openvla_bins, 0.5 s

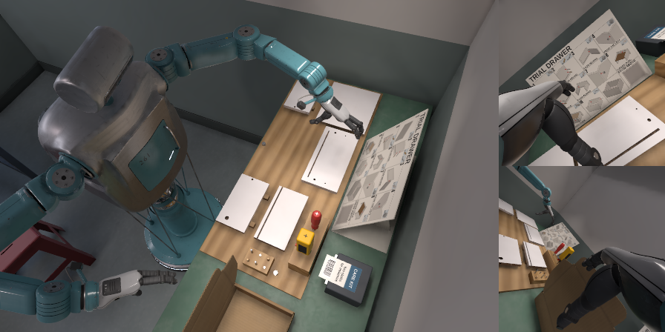R -241 302 863, 51 36 78, 83 -45 -33, 96, tips 15 -12 123, 21 106 124, 4 106 125. L 296 -121 1185, 6 59 80, -89 -33 31, 96, tips 15 36 106, 21 -130 107, 4 -130 108. Base. Camera 1172, -11 -51 -85

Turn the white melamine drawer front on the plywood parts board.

128 128 128 128 128 128 255 128 128 128 128 128 128 128 128 128 135 162 184 128 128 128 255 128 128 128 128 128 128 128 128 128 128 128 128
